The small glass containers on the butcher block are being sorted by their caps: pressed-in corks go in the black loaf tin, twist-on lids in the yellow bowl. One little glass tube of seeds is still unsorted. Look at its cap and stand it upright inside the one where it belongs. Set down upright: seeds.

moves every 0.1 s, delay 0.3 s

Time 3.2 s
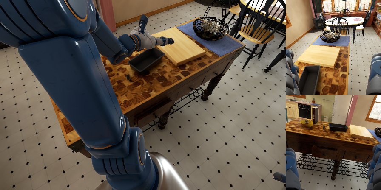C555 R616621270442513580579490560114t500428616i515570617m485570617e607557193 L513586386567517572573504432115t500572616i515429617m485429617e469519296

hold
R500502500 L500502500
R500508500e500508500 L500508500e500508500
R500515500e499516500 L500515500e500516499
R500521499e500521500 L500521500e500521500
R500524499e502523500 L499524500e500522504
R499524500e502523500 L499524499e500521504
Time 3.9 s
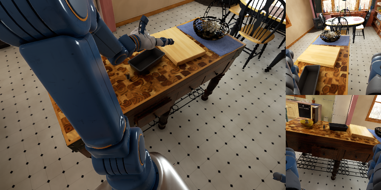C555 R616621270442514580580490560114t500428616i515570617m485570617e607557193 L513587386567518572573504432115t500572616i515429617m485429617e469519296

R499521501e501520500 L500521500e500520501
R500519500e500519500 L500519500e500520499
R500519499e500520500 L500519500e500520499
R500519500e500519500 L500519500e500520499
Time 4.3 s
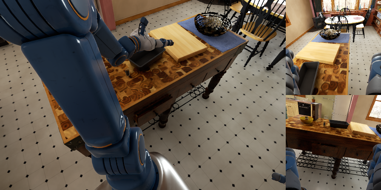C555 R616623270442513580580490560114t500428616i515570617m485570617e608558193 L513588386567517572573504431115t500572616i515429617m485429617e469520297

R500520500e500520500 L500520500e500520500
R500519500e500519500 L500519500e500520499
R500515500e498516499 L499515499e500519495
R499507500e497510499 L499507499e500513494
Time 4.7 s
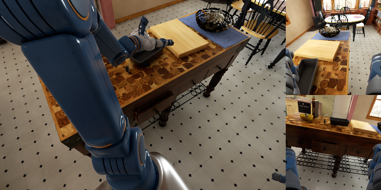C555 R616623270442513580579490560114t500428616i515570617m485570617e608558193 L513588386567517572573504432115t500572616i515429617m485429617e469520297

hold
hold
L500501500
hold
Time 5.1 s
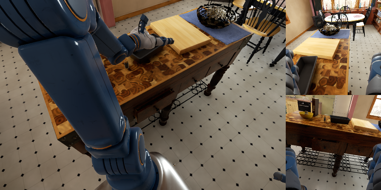C555 R616620270442513580580490560114t500428616i515570617m485570617e607556193 L513586386567517572573504431115t500572616i515429617m485429617e469519295

hold
hold
Le495501500
hold
Le493502500
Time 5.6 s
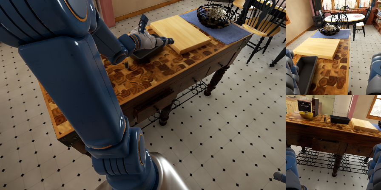C555 R616621270442513580579490560114t500428616i515570617m485570617e607557193 L513586386567517572573504432115t500572616i515429617m485429617e469519296

hold
Le492502500
Le490503499
Le490503500
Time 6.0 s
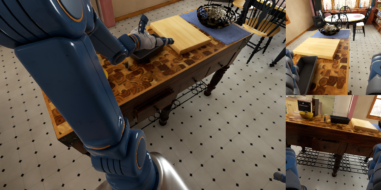C555 R616621270442513580579490560114t500428616i515570617m485570617e607557193 L513586386567517572573504431115t500572616i515429617m485429617e466520295

Le490503500
Le490503500
Le489504499
Le488504499
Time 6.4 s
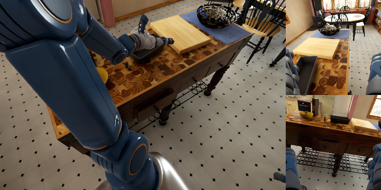C555 R616621270442513580579490560114t500428616i515570617m485570617e607557193 L513586386567517572573504431115t500572616i515429617m485429617e462521295

Le486505500
Le483506500
Le481508500
Le479510500
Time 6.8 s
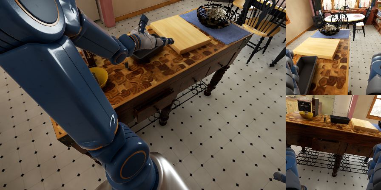C555 R616621270442513580579490560114t500428616i515570617m485570617e607557193 L513586386567517572573504432115t500572616i515429617m485429617e456523295

L498501501499499500500t500495500i500506500m500506500e482509500
L495504502498498501500t500489500i500511500m500511500
L490509504495497502500t500488500i500512500m500512500
L484515507491494504500t500489499i500510499m500510499
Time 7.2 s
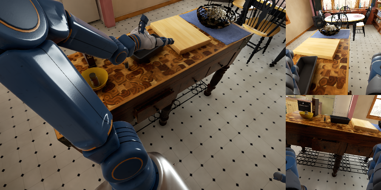C555 R616621270442513580579490560114t500428616i515570617m485570617e607557193 L513586386567517572573504432115t500572616i515429617m485429617e450526295

L478521510489492505500t500490499i500510499m500510499
L474524511487491505500t500489500i500511500m500511500
L472526513486490506500t500488500i500512500m500512500
L472527513486490506500t500497500i500503500m500503500
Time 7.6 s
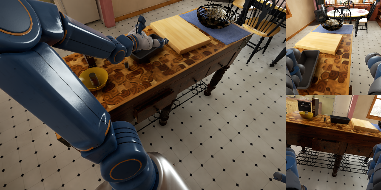C555 R616621270442513580579490560114t500428616i515570617m485570617e607557193 L507592389561528575577500437094t500559616i515443618m485443618e448526295

L473527513486490506500t500489500i500509500m500509500
L473527513485490506500t500497500i500503500m500503500
L473527513485490506500t500493500i500506500m500506500
L473527514486489506500t500484497i500514498m500514498
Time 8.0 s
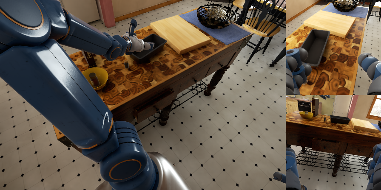C555 R616621270442513580580490560114t500428616i515570617m485570617e607557193 L496602393548545575585496448074t500549616i515452617m485452617e451526298

L475529515486489506500t500499500i500501500m500501500
L478531515486490506500t500503500
L481533515485490506500e488523527
L484533516485490506500e489527530
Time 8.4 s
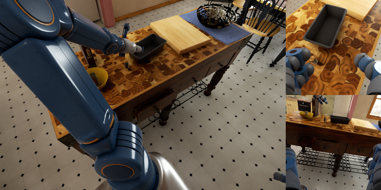C555 R616621270442513580580490560114t500428616i515570617m485570617e607557193 L483616400530567568593494465056t500539615i515461617m485461617e449531308

L488532515487491506500e494528531
L493529514488492506500
L497523511490493505500
L499515507494495503500
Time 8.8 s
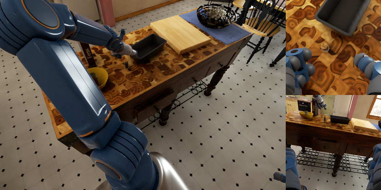C555 R616621270442513580580490560114t500428616i515570617m485570617e607557193 L476629407516581556598495479064t500544616i515458617m485458617e445540317

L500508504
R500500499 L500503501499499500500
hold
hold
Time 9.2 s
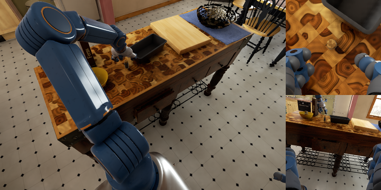C555 R616621270442514580580490560114t500428616i515570617m485570617e607557193 L474640412505590544599500490065t500545616i515457617m485457617e444550328

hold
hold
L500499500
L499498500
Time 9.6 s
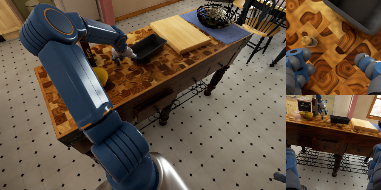C555 R616621270442513580579490560114t500428616i515570617m485570617e607557193 L474640412505590543600500490065t500545616i515457617m485457617e444550329

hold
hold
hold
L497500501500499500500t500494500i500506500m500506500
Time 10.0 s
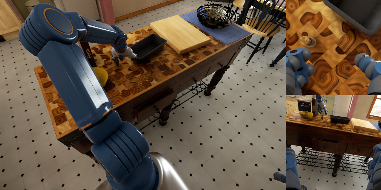C555 R616621270442513580579490560114t500428616i515570617m485570617e607557193 L474640412505590543600500490065t500545616i515457617m485457617e444550328

L492500502500498500500t500489500i500511500m500511500
L484501505500495500500t500488500i500512500m500512500
L478503508500492500500t500497499i500503499m500503499
L474511512500490500500t500489497i500509498m500509498
L474519516500489500500t500497500i500503500m500503500
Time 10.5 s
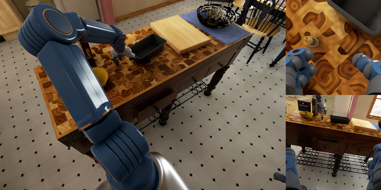C555 R616621270442513580579490560114t500428616i515570617m485570617e607557193 L471640413504590544600500493054t500539616i515462618m485462618e444550328

L483526518500491501500t500491498i500507499m500507499e494528515
L492529516500495501500t500501501i500500501m500500501e494532516
L497525513501498500500t500495499i500504499m500504499
L498519509t500503502i500499501m500499501e497521509
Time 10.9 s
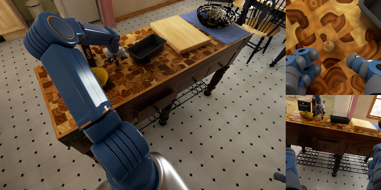C555 R616621270442513580580490560114t500428616i515570617m485570617e607557193 L460648420496590543600500509039t500531615i515470617m485470617e441560333

L500512506t500502501e496517505
L500508504e496513503
L499504502
hold
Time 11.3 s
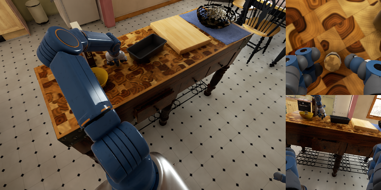C555 R616621270442513580580490560114t500428616i515570617m485570617e607557193 L459657424495590544599500511037t500530616i515471617m485471617e439570337

hold
hold
Lt500497500i500503500m500503500
Lt500495500i500506500m500506500
hold
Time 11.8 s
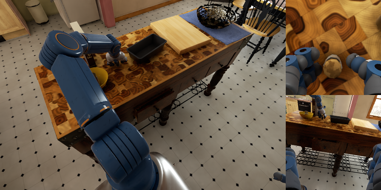C555 R616621270442513580579490560114t500428616i515570617m485570617e607557193 L459658425495590544599500511038t500531616i515470618m485470618e439571337

Lt500495500i500506500m500506500
Lt500495500i500506500m500506500
Lt500495500i500506500m500506500
Lt500495500i500506500m500506500
Lt500495500i500506499m500506499
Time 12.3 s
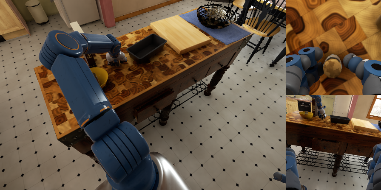C555 R616621270442513580579490560114t500428616i515570617m485570617e607557193 L459658425495590544599500511028t500526616i515476618m485476618e439571338

Lt500499500i500506499m500501499
Lt500501500i500506500m500501499
Li500506501
L500500500i500507503
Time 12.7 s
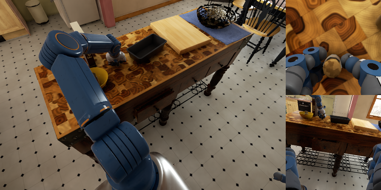C555 R616621270442513580579490560114t500428616i515570617m485570617e607557193 L459658425495590544599500511019t500522616i515482618m485480618e439571338

Li500508501
Li500508499
Lt500497499i500505498m500502499
Lt500494498i499504497m500503499
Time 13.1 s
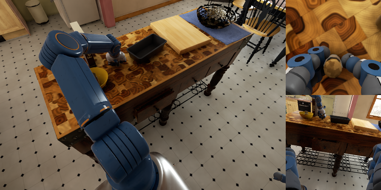C555 R616621270442513580579490560114t500428616i515570617m485570617e607557193 L459658425495590544599500511018t500524616i515486621m484480618e439571338

Lt500492497i499502498m500504498
L500496500i499499499m501505498
L500490500m502506498
L500482500t500496499i499496502
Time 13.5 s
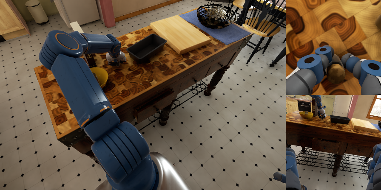C555 R616621270442513580579490560114t500428616i515570617m485570617e607557193 L459658425495590544599500511013t500522616i516494619m484480618e439571338

L500474500
L500464500499499500500m503507497
L501456501
L509454505499498500500t500498499i500502499m503505498
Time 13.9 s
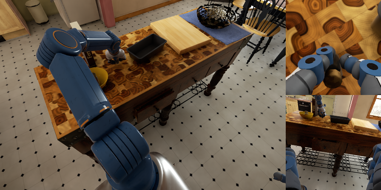C555 R616621270442513580579490560114t500428616i515570617m485570617e607557193 L459650425495590544599500511012t500521616i516493619m483480618e439567336

L517458510498496501500i500502499
L529471518498496501500
L538486524498496500500
L542499526498496500500m502506497
